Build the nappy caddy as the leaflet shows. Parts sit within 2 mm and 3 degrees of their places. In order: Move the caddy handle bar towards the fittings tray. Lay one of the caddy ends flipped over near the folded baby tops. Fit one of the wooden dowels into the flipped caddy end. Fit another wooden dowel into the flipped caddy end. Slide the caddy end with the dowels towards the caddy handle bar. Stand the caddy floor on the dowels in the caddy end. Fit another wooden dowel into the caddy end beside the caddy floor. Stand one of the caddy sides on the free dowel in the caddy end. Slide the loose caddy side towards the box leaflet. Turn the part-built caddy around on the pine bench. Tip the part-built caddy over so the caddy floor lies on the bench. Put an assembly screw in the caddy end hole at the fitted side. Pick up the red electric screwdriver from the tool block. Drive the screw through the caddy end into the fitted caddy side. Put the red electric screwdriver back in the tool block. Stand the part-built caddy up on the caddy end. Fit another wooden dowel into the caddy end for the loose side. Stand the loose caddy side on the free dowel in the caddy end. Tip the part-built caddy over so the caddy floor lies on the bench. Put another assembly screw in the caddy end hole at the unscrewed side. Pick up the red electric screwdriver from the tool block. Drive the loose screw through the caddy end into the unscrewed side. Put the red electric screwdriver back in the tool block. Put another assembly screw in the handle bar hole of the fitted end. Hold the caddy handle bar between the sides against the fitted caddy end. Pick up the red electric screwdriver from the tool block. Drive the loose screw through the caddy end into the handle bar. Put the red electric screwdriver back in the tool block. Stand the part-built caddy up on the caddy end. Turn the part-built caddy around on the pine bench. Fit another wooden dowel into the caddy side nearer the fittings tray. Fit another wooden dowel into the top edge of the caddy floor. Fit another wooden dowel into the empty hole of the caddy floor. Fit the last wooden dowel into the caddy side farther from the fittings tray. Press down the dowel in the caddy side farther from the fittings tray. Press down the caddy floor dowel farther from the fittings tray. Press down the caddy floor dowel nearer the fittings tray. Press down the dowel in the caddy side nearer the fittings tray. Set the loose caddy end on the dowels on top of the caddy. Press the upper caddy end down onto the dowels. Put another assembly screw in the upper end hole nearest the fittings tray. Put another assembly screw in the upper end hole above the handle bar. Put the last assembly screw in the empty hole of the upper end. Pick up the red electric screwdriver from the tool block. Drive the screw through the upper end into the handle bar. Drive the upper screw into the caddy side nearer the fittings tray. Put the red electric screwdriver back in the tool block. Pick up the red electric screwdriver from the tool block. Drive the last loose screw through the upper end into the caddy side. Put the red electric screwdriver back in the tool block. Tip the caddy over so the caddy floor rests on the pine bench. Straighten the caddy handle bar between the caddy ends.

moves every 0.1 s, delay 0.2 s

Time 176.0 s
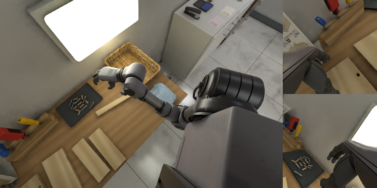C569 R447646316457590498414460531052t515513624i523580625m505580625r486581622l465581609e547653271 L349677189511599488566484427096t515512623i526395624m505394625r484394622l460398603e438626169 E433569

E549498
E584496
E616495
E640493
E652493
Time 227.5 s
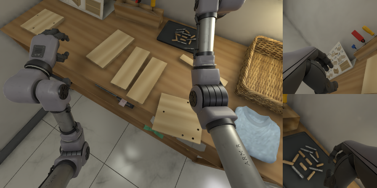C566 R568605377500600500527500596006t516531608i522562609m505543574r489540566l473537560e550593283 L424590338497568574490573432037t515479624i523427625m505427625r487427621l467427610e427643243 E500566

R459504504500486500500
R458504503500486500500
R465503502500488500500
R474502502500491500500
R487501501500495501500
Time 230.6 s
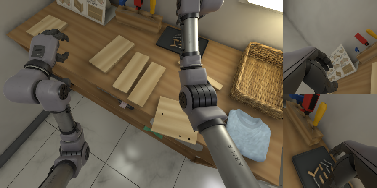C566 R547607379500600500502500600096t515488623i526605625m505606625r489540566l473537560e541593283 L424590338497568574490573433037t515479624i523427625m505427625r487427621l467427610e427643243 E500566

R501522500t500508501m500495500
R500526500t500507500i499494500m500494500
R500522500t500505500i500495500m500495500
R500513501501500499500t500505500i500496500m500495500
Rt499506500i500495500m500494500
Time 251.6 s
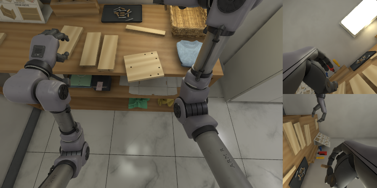C566 R517561357482556581404474497000t515537608i521553609m505545565r488542557l472540552e538604278 L424590338497568574490573433037t515479624i523427625m505427625r487427621l467427610e427643243 E500566

hold
hold
R500515501
R500533500
R500550499
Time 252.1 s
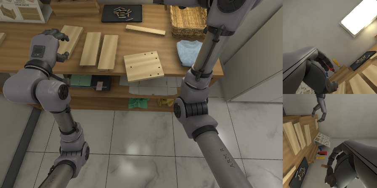C566 R517563357482556581404474497000t515537608i521553609m505545565r488542557l472540552e538606277 L424590338497568574490573433037t515479624i523427625m505427625r487427621l467427610e427643243 E500566

R501556499
R501560500
R500561500
R500556499
R500549499
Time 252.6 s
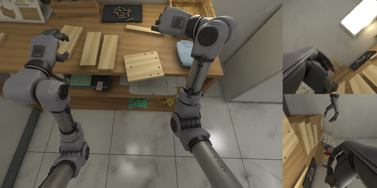C566 R517591357482556581404474497000t515537608i521553609m505545565r488542557l472540552e537624265 L424590338497568574490573432037t515479624i523427625m505427625r487427621l467427610e427643243 E500566

R501538500
R500527500
R500514500
hold
R500500500
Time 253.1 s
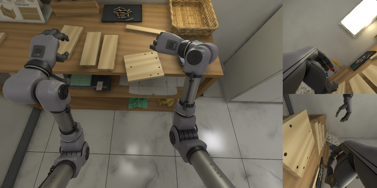C566 R517609357482557581404474497000t515537608i521553609m505545565r488542557l472540552e538632257 L424590338497568574490573432037t515479624i523427625m505427625r487427621l467427610e427643243 E500566

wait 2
R500502500504500501500
R500505500510500503500
R500508500515500504500t500504498
R500510500518500505500
R500510500519500505500
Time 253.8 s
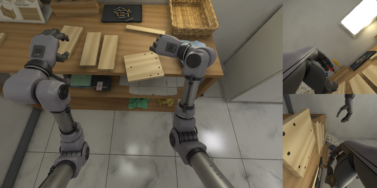C566 R517610357481549585404472495000t515537608i521553609m505545565r488542557l472540552e539636252 L424590338497568574490573433037t515479624i523427625m505427625r487427621l467427610e427643243 E500566

R500510500519500505500
R500512501518500505500
R500515500514501504500
R501519499509501502500
R501519499504500501500
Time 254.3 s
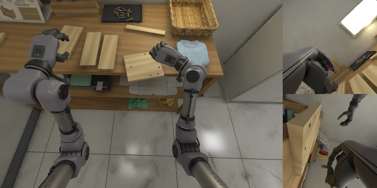C566 R517614357479518596407467485000t514537608i521553609m505545565r488542557l472540552e543643242 L424590338497568574490573432037t515479624i523427625m505427625r487427621l467427610e427643243 E500566

R501512500
hold
R500500500
hold
hold
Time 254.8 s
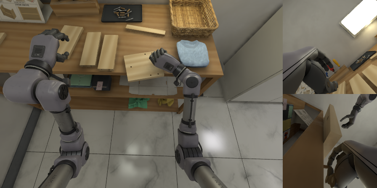C566 R517620357479512597407467484000t514537608i521553609m505545565r488542557l472540552e545645239 L424590338497568574490573433037t515479624i523427625m505427625r487427621l467427610e427643243 E500566

hold
R500504500501500500500
R500508501501500501500
R500509500
R500505500
R499502501
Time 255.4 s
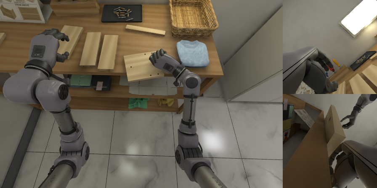C566 R517622357479511597407467484000t514537608i521553609m505545565r488542557l472540552e545645238 L424590338497568574490573433037t515479624i523427625m505427625r487427621l467427610e427643243 E500566

hold
R498500502
hold
R499501501
R499501501
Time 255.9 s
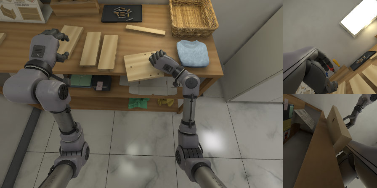C566 R516623358479511597407466484000t514537608i521553609m505545565r488542557l472540552e545645239 L424590338497568574490573433037t515479624i523427625m505427625r487427621l467427610e427643243 E500566

R500501500
hold
R501500499
R501500499
hold
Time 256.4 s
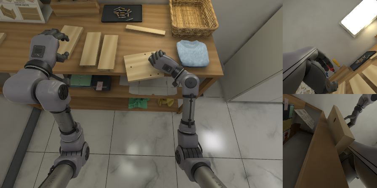C566 R516623358479511597407466484000t514537608i521553609m505545565r488542557l472540552e545645238 L424590338497568574490573433037t515479624i523427625m505427625r487427621l467427610e427643243 E500566

hold
hold
R500501500
R500502499t502503499
R500503498
hold
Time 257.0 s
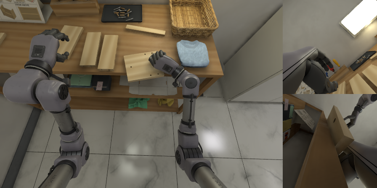C566 R517624358479511597407466484000t515537608i521553609m505545565r488542557l472540552e545645238 L424590338497568574490573433037t515479624i523427625m505427625r487427621l467427610e427643243 E500566

R500502499
hold
R500502499
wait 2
Rt501502500i500498499
Rt501500500i500499500
Rt500499500i500501500
hold
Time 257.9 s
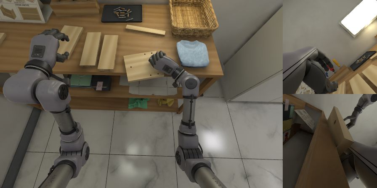C566 R517624357479511597407466484000t515537608i521554610m505545565r488542557l472540552e545646238 L424590338497568574490573433037t515479624i523427625m505427625r487427621l467427610e427643243 E500566

Rt500499500i500502500
Rt500498500i500502500
Rt500495500i501505500
Rt501494500i501507500m500499504r500499504l500499503
Rm500499507r500499505l500499504
Rt500498500m500499507r500499506l500499505
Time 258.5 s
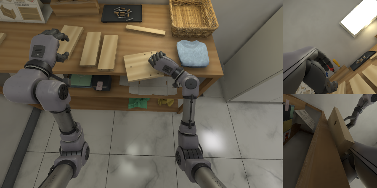C566 R517624357479511597407466484003t515533608i522558610m505545565r488542557l472540552e545646238 L424590338497568574490573433037t515479624i523427625m505427625r487427621l467427610e427643243 E500566

Rm500500505r500499505l500499504
Rm500500503l500499503
Rl500499502
Rr500500501
hold
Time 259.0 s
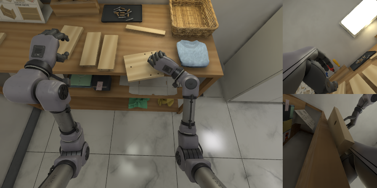C566 R517624357479511597407466484008t515530608i522562610m505543574r489540565l473538559e545646238 L424590338497568574490573433037t515479624i523427625m505427625r487427621l467427610e427643243 E500566

hold
R502495491
R504489482
R505478479
R504469482
R503465488
R502469492
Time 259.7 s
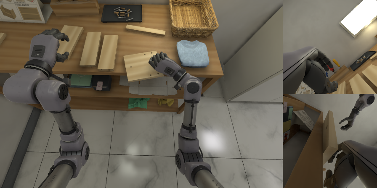C566 R518618351479511597407466484008t515530608i522562610m505543574r489540566l473537559e545647234 L424591338497568574490573432037t515479624i523427625m505427625r487427621l467427610e427643243 E500566

R502476494
R501484494
R501491497
R500496499
hold
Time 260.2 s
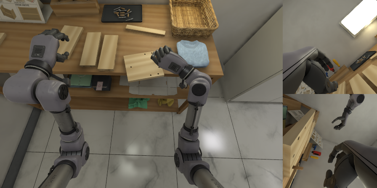C566 R519606346479511597407467484008t515530608i522562610m505543574r489540566l473537559e543646236 L424590338497568574490573433037t515479624i523427625m505427625r487427621l467427610e427643243 E500566

hold
R500500500
R500497500 L500497500
R500492500e500492500 L500492500e500492500
R500485500e500484499 L500485500e500485499
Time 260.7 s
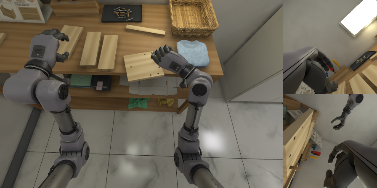C566 R519605346479511597407466484008t515530608i522562610m505543574r489540566l473537559e543646236 L424590338497568574490573432037t515479624i523427625m505427625r487427621l467427610e427643244 E500566

R500480500e500478499 L500480500e500479498
R500477500e500477501 L500477500e500477501
R500472500e499476503 L500472500e500475505
R500473501e499477503 L500473500e500476504
R500477501e499478501 L500476500e500478502
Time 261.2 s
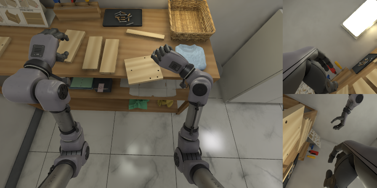C566 R519604346479511597407466484008t515530608i522562610m505543574r489540566l473537559e543646237 L424589338497568574490573432037t515479624i523427625m505427625r487427621l467427610e427642244 E500566

R500481500e500479499 L500480500e500479499
R500479499e500478499 L500479500e500478499
R500479500e500478500 L500479500e500479499
R500478500e500478500 L500478500e500478500
R500478500e500478500 L500478500e500478500
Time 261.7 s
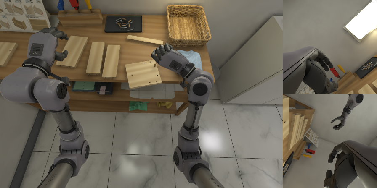C566 R519603346479511597407466484008t515530608i522562610m505543574r489540566l473537559e543646237 L424589338497568574490573432037t515479624i523427625m505427625r487427621l467427610e427642245 E500566

R500477500e500477500 L500477500e500477500
R500478500e500478500 L500478500e500478500
R500479500e500478500 L500479500e500478499
R500478500e500478500 L500478500e500478499
R500479500e500478500 L500479500e500478499
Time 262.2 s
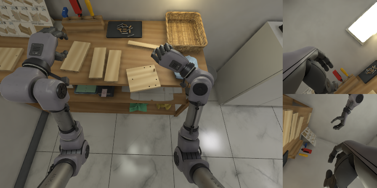C566 R519603346479511597407466484008t515530608i522562610m505543574r489540566l473537559e543646237 L424589338497568574490573433037t515479624i523427625m505427625r487427621l467427610e427642245 E500566

R500479500e500478500 L500479500e500478499
R500479500e500478499 L500479500e500478499
R500481500e500478499 L500481500e500479497
R500486500e501481497 L500486500e500483495
R500491500e501488498 L500491500e500489496
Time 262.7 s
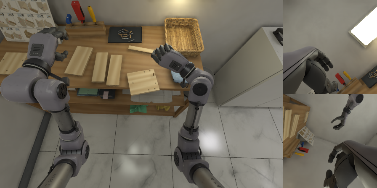C566 R519604346479511597407466484008t515530608i522562610m505543574r489540566l473537559e543646237 L424589338497568574490573433037t515479624i523427625m505427625r487427621l467427610e427643244 E500566

L500497500
hold
hold
hold
hold
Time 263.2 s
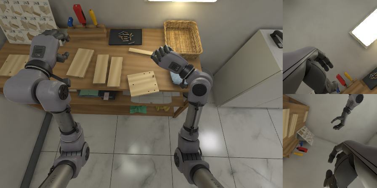C566 R519605346479511597407466484008t515530608i522562610m505543574r489540566l473537559e543646236 L424591338497568574490573432037t515479624i523427625m505427625r487427621l467427610e427643243 E500566

B502499502
B508497509
B518494520
B529491533
B539487544
B546485553
